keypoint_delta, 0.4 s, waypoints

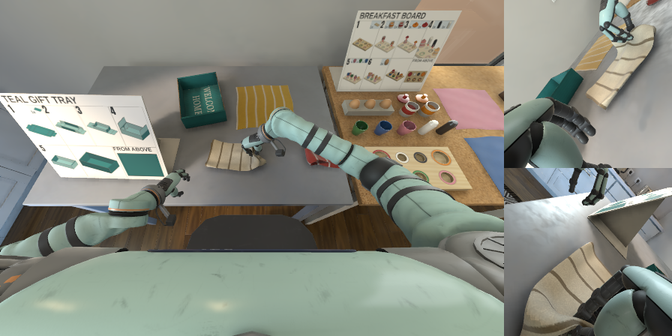R -6 565 330, -1 100 0, -100 -1 7, 0, tips 12 20 104, 17 32 101, 4 32 101. L -233 546 192, 5 98 17, -26 18 -95, 36, tips 13 -15 104, 18 -64 105, 3 -64 105. Base. Head 0 60. Camera 1403, 0 90 43, 100 0 0

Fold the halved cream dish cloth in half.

R485481503509500499509501500t504530489i498486490m500495496 L500500500499502496501500505t500500500m500500500 B500500500
